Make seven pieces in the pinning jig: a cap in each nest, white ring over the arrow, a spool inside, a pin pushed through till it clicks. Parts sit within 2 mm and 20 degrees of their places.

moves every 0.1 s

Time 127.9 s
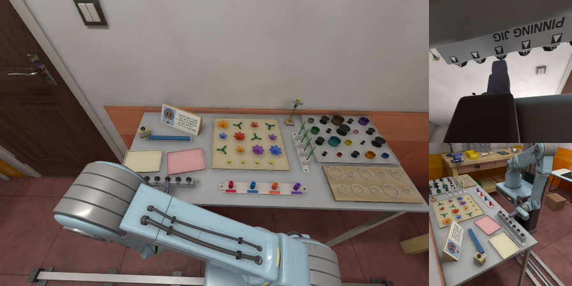C551 R456660333502518598400499502000e459570278

hold
hold
R500500501
R500500503
R500500505
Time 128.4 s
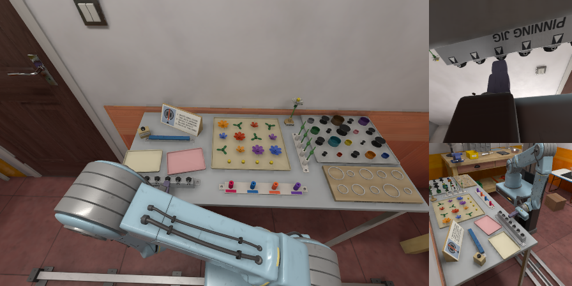C551 R456660334502518598400500502000e459570278

R500500506
R501500507
R501501508
R500501507
R500501506
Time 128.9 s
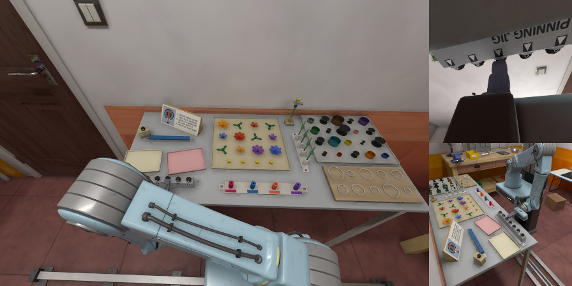C551 R456660336502518598400499502000e459570280

hold
hold
R501501503
R501500500
R500498497
R500494495
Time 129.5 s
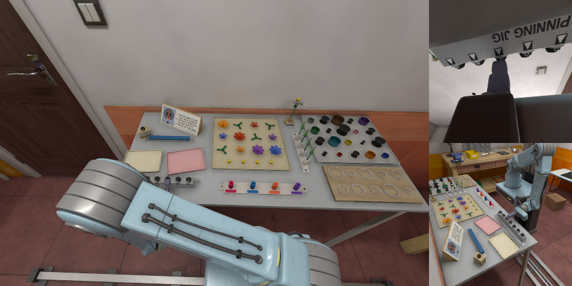C551 R456660335502518598400500502000e459570279

R500488496500501501500
R499484500498503502509
R498481510494507506500
R498481520489512512500
R497485533482518519500
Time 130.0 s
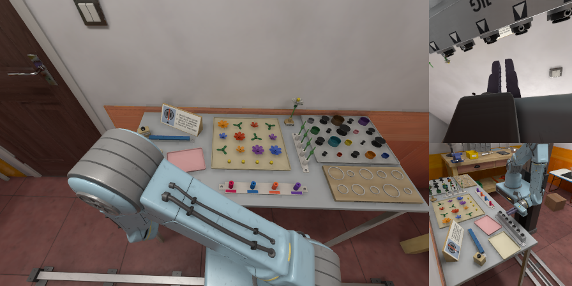C551 R455651340512531594402487517008e467558284

R495490542477523524500
R494496546475525526500e546482555
R493499545475526527500e544492554
R494500545475526527500
R494500546474526528500
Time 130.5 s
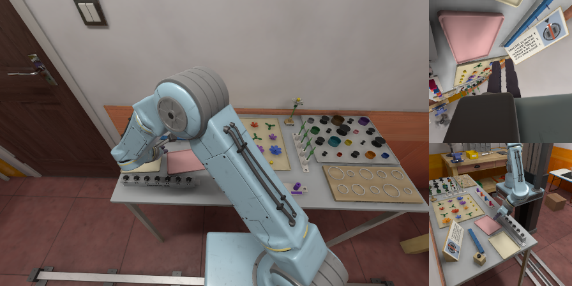C551 R452649365523578558437466570008e491550312

R494503548474527528500
R494507549473528528500
R494513547474527528500
R495519543476525526500
R496524533480519521500
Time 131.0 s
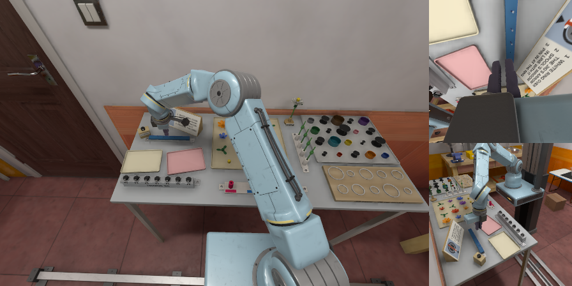C551 R448654390493599510493489599008e511566340

R497526524485514515500
R498522512492508508500
R498516504497503503500
R500509500e503508505
hold
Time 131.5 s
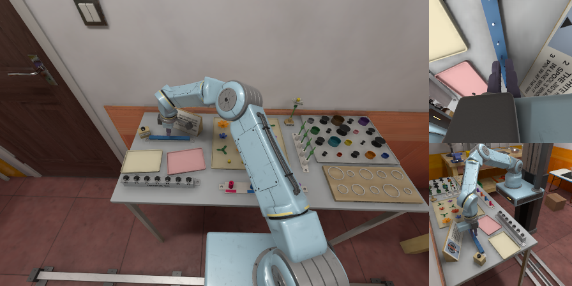C551 R448662395483599501503499600008e516580349

R500502499
hold
hold
hold
R501502500
R501504500
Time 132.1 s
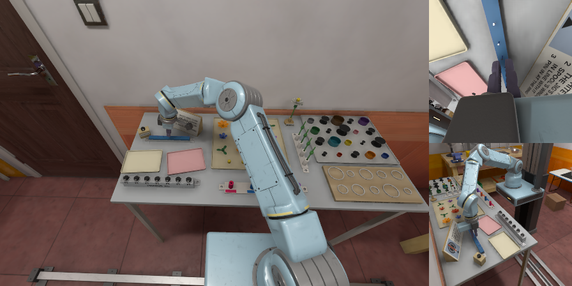C551 R448663395483599501503499600008e516580349

R500506500
R500506500
R500505501
R501503502500500500492
R500502501
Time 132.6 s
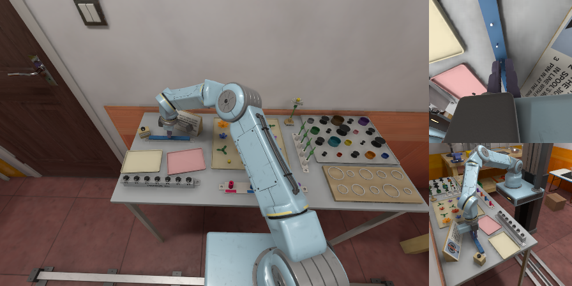C551 R448666395483599501503499600008e515582349

hold
hold
hold
hold
R500500500
R500495500
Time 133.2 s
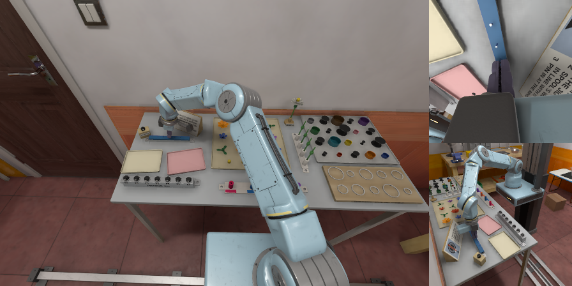C551 R448666395483599501503499600002e515582349

R500489499
R500482499500499500500
R500477497502498498500
R499474488506493493500
R499475477512487488500
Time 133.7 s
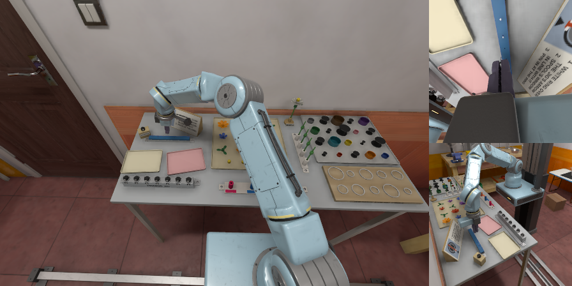C551 R448656393487599505498495600002e515574345

R498480465518481481500
R498486456523477476500
R498493451526474474500
R499497451526474473500e457474446
R498499452526474473500e457485448
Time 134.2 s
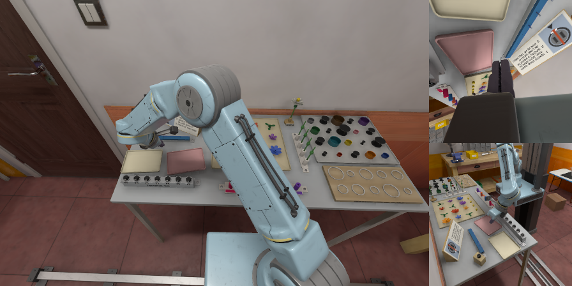C551 R447649368519584551444466576002e496554321

R498500452526473473500
R498500452526474473500
R498501451526474473500
R497503452526474474500
R498507454525475475500
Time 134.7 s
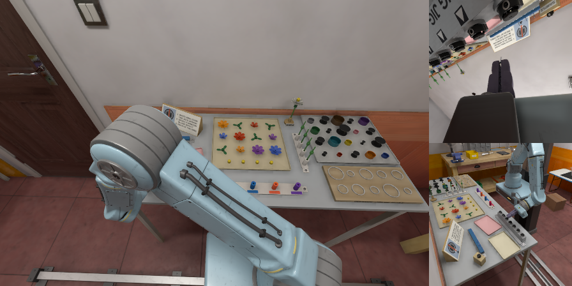C551 R446650342513539591405480523002e473554291

R498511459522479478500
R499514470516484484500
R500514482510490490500
R500512492504496495500
R499508498501499498500
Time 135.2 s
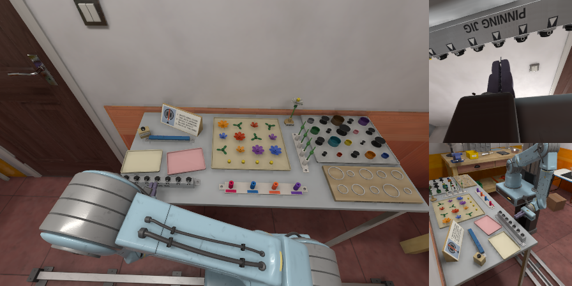C551 R446656330499517599400499499002e459567273

R500504501
hold
hold
hold
R500502500
R500505500500501501500
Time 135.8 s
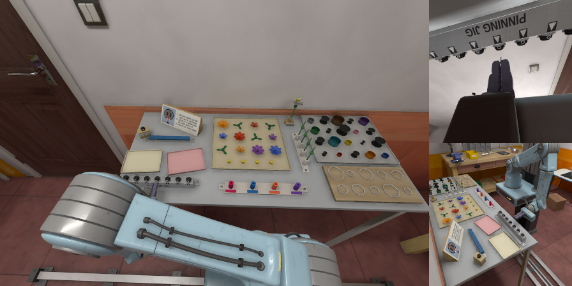C551 R445657330499517599400500500002e458568273

R500508501
R500509501500501500500
R500508500
R500505500
R500503501
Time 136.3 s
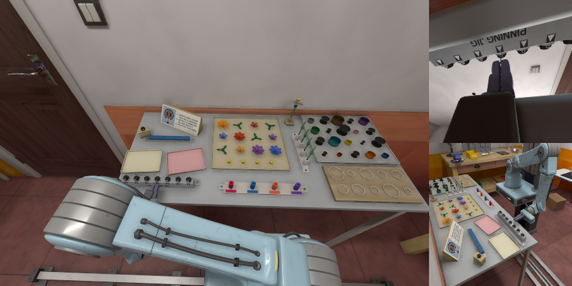C551 R446661330501517599400499501002e457572273

R500502503
R500501503
R500500503
R500500503
R500500503
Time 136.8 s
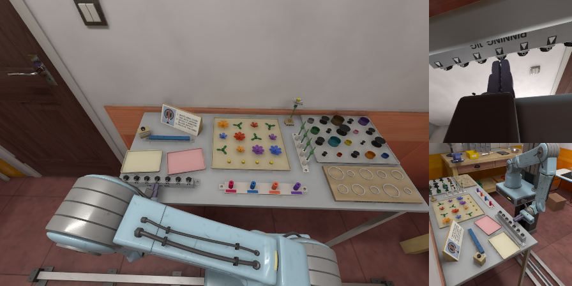C551 R445661332501517599400499501002e456573274

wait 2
R500500501
R500500500
R500499498
R500499497
hold
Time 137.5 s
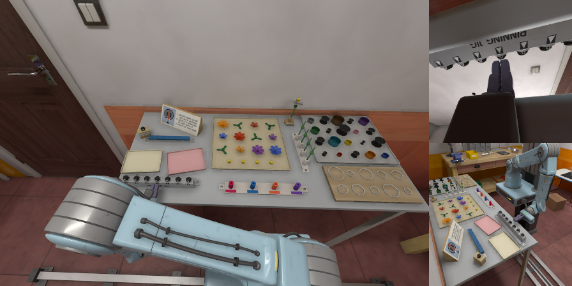C551 R445661331501517599400499501002e456572273

hold
hold
R500500501
R500500502
R500500503
R500500503
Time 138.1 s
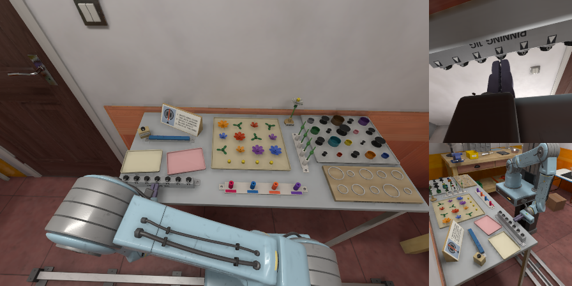C551 R445661332501517599400499501002e457572274

R500500503
hold
R501501501
hold
R500500501
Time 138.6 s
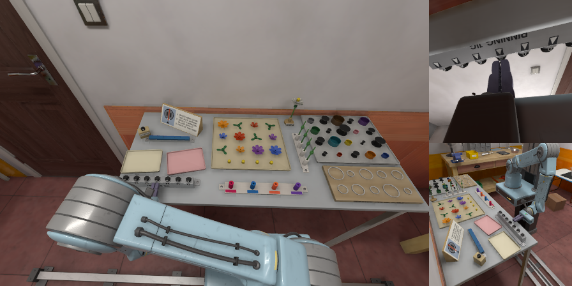C551 R446661332501517599400499501002e457572274

hold
hold
R500500502
R500500503
R500500505e501500507
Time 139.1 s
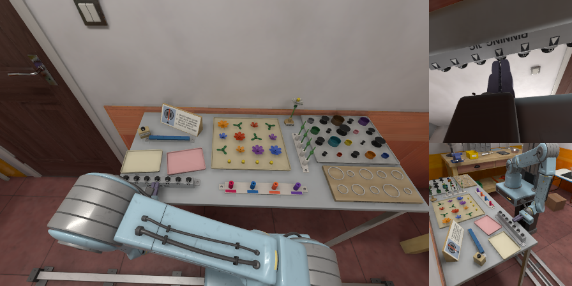C551 R445661333501517599400499501002e457572275

R500500505
R501501505
R500501503500500500510
R500500502500500500503
R500500501
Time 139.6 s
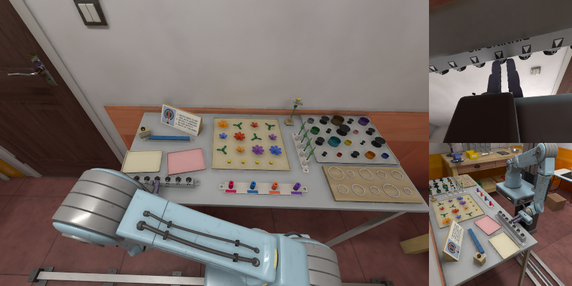C551 R446662335501517599400499501008e457573277

R501500499
R502500499
R501498497500501500500
R499496495500502500500
hold
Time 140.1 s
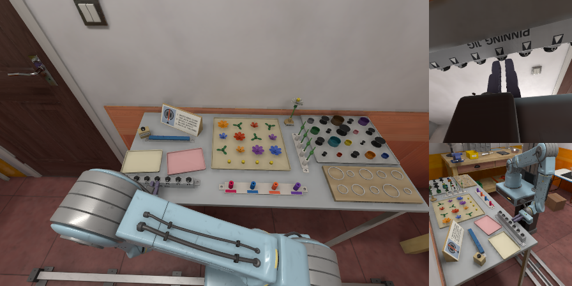C551 R446661334502517599400499502008e457572276

R500499499500501500500
R500500500
R500500500500500500492
hold
R500500500
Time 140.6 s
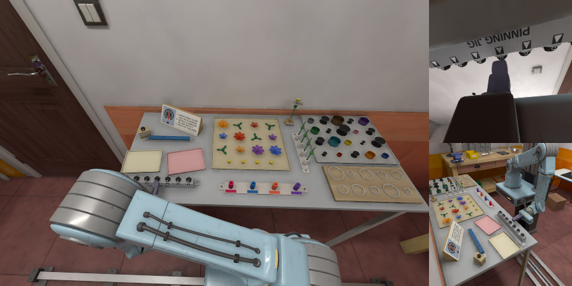C551 R446661334503517598400499503000e457572276

hold
hold
R500500502
R500500504
R500500505
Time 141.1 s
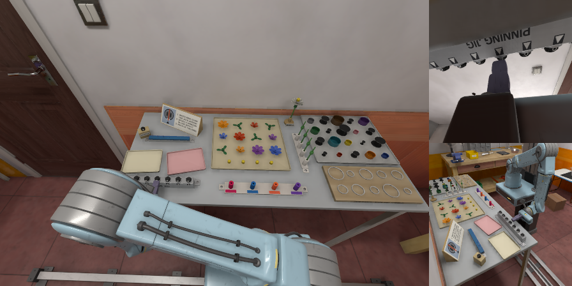C551 R446661334503517598400499503000e457572276

R500500506
R500500508
R500501508
R500501507
hold
hold
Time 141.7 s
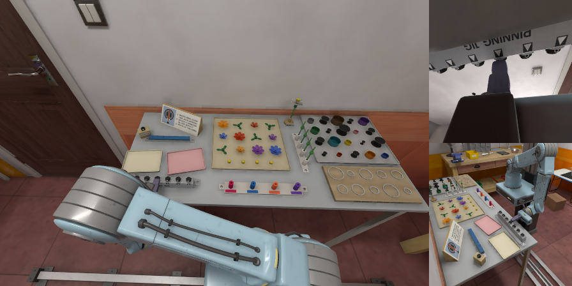C551 R446660336503517598400499503000e457572278

R500500503
R500500500
R500498497
R500494495
R500488496499501501500
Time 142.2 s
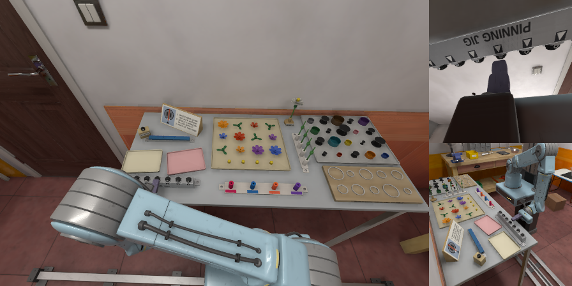C551 R446659335503517598400499503000e458571276

R500483500498502502510
R500481510494506506509
R499482520489512512500
R498485533482519519500
R497491541477523524500
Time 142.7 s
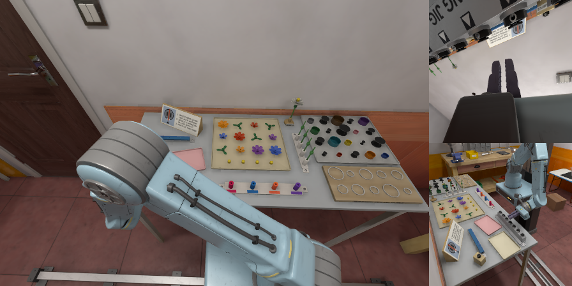C551 R445650345518540590406480528008e469558287

R497495546475525527500
R496499547474526528500
R496500547474527528500
R496501548473527528500e543510559
R496503547473527528500e543520559
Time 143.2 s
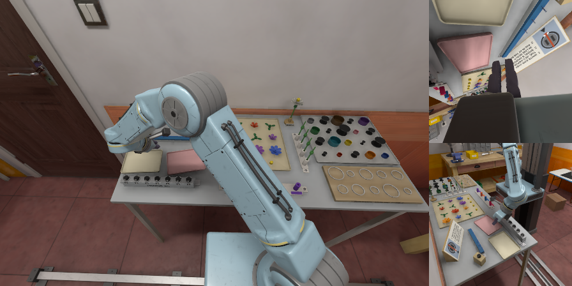C551 R443649371519586547449468580008e490555317

R497506550473528529500
R497513547474526528500
R497520542476524526500
R498524533481519520500
R499525523486514514500
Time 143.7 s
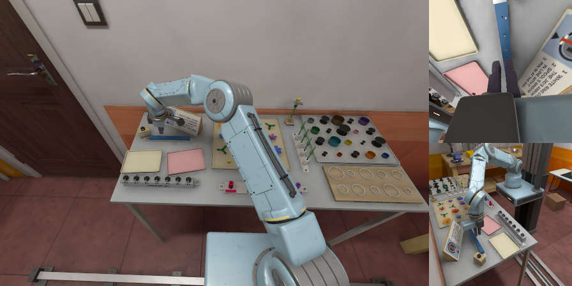C551 R442657393487599505499495600008e508576343

R499521510492507508500
R499516503
R499509500
hold
hold
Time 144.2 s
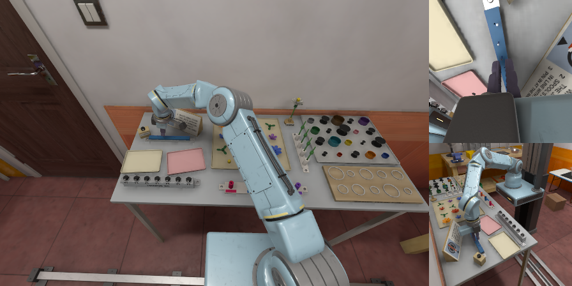C551 R441663395483598501503499600008e510583348

hold
R501502499
R501504500500501500500
R500506500
R500506500
R500505501
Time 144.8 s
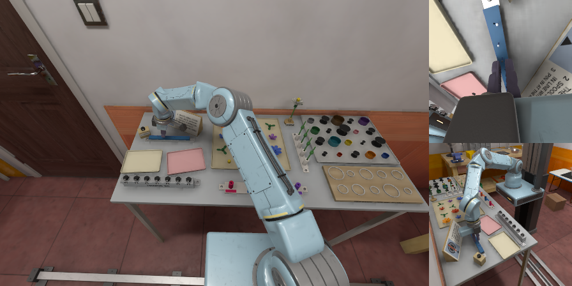C551 R441665395483598501504500600008e510584348

R500503502500500500492
hold
hold
hold
hold
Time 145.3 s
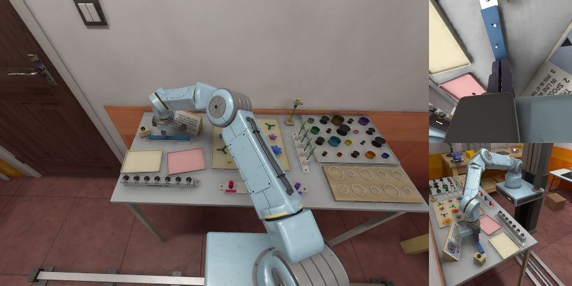C551 R441666396483598501504500600002e509585348

hold
hold
R500495500
R500490499
R500482499501499499500
R500477497502498498500
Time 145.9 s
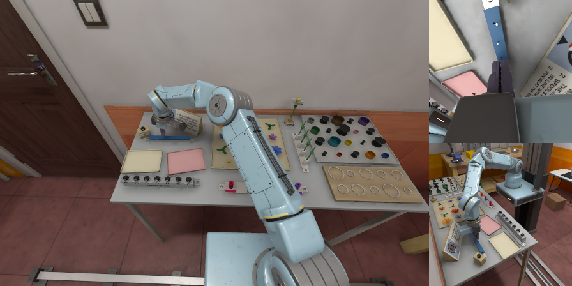C551 R441661395483599502503499600002e509582347

R499474488506494493500
R498475477511488487500
R496480464517482481500e477461467
R495485456523477476500e468460456
R495492451525474472500
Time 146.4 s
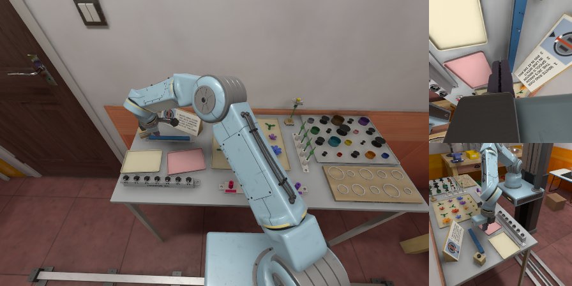C551 R440651384503598520480481596002e500564332

R495497449526473471500
R495500450526473472500
R495500451526474472500
R495500451526474472500
R495500449526473471500e459506441
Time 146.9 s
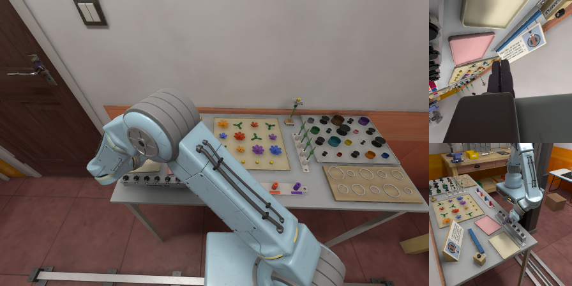C551 R438649354524563574421469552002e477556301

R495503450525474472500
R495509453524475474500
R496513461520479478500
R497514472515485484500
R499513485509492491500
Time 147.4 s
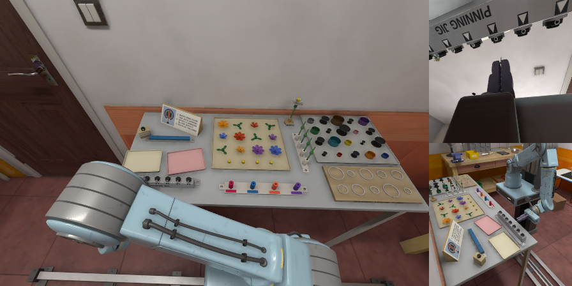C551 R435654332506521598400497507002e459567274

R499511493
R500507499
R500503500500500500500
R500501500
hold
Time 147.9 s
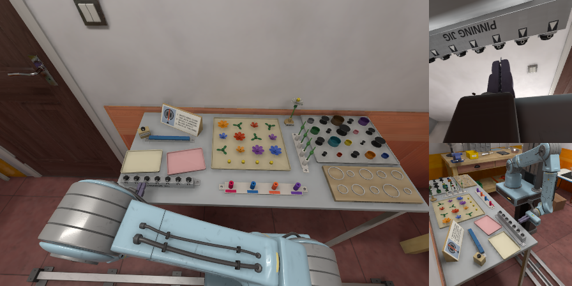C551 R435657330504517598400500504002e457571271

hold
R500501500
R500503500
R500506501
R500509501
R500509501
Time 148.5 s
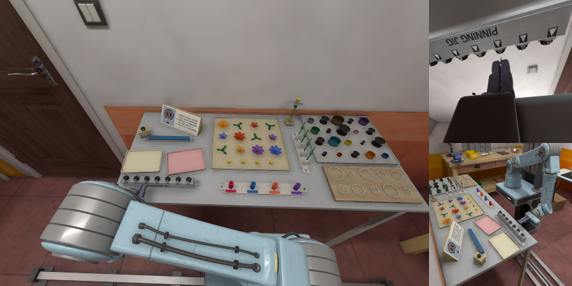C551 R435659331504517598400500505002e456573271

R500507500
R501504501
R500502502
R500501503
R500500503
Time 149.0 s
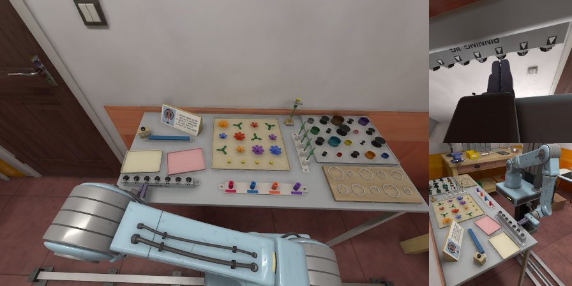C551 R435662331504517598400499504002e455575272

R501500503
R500500503
R500500502
hold
hold
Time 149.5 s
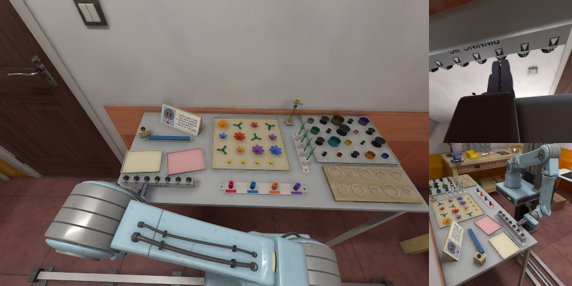C551 R435661333504517598400500504002e455575273

hold
R500500502
R500500504
R501500505
R501500505
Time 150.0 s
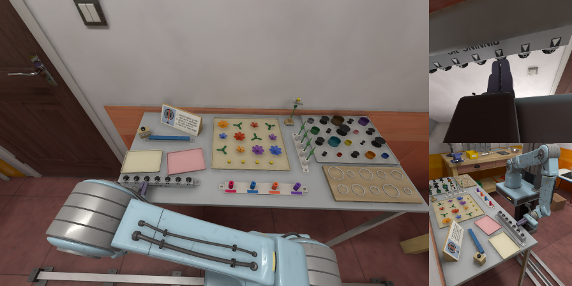C551 R435661334504517598400499504002e455575273

R501501504499500500500
R500501503499500500510
R500500502500500500503
R500500501
R501500499
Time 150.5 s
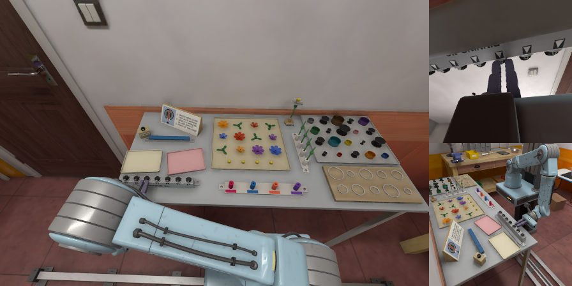C551 R436661335504517598400499504008e455575274

R502500498
R501498497500499500500
R499496495500498500500
hold
hold
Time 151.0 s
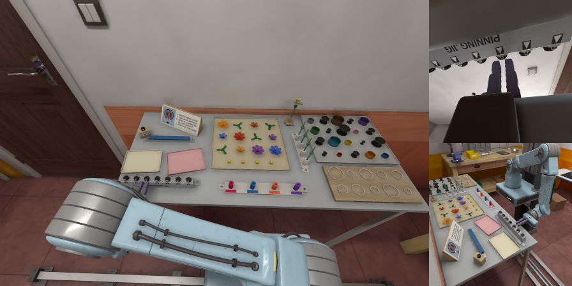C551 R436661334503517598400500503008e456574273

hold
R500500500500499500492
hold
hold
hold
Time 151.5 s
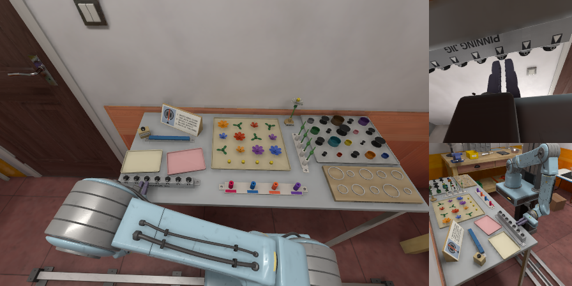C551 R436661334502517598400500502004e456574273

hold
hold
R499500501
R500499502
R500500504
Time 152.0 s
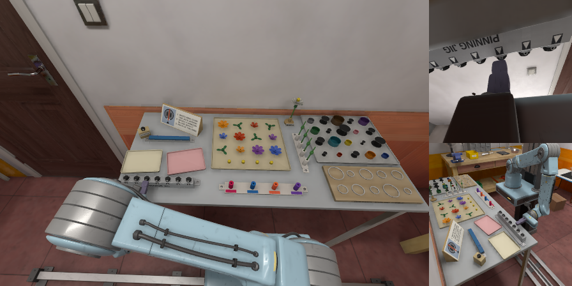C551 R436660334502517598400500502000e456574273

R500500505
R500500506
R501500507
R501500508
R500501507
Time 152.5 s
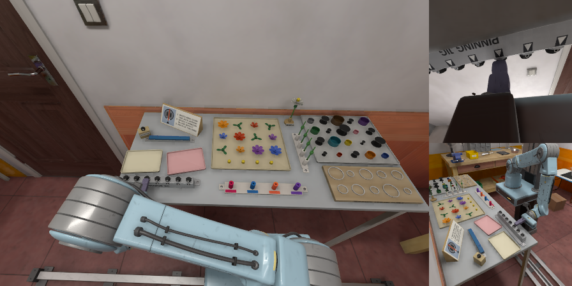C551 R436660336501517598400500501000e456574275

R500501505
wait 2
R500500502
R500500499
R500498496
R500494495
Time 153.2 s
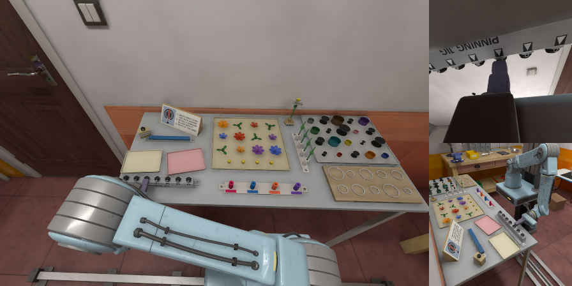C551 R436660336502517598400500502000e456573274

R500488496499501501500e507487502
R500483500498503502510
R500481510494507507509
R500481521489512512500
R500486533482518519500
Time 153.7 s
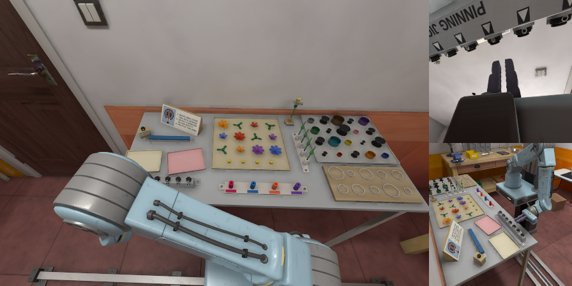C551 R436652338507524597401492510008e463563280

R499491542477523524500
R499495548474527528500
R500499549472528529500
R499501549472528529500
R499501550473528529500
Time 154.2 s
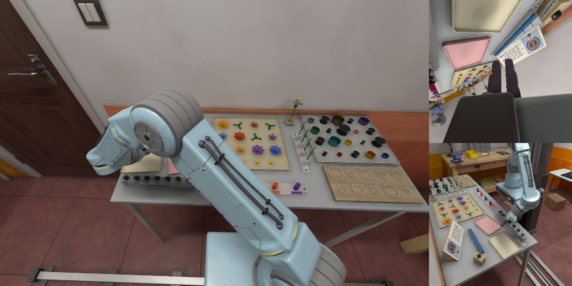C551 R435649364523576561434466567008e482558311

R499504549473528529500
R499507549472528529500e541532560
R500515547474526527500e536542555
R500521542477523524500e529548545
R500524531482518519500
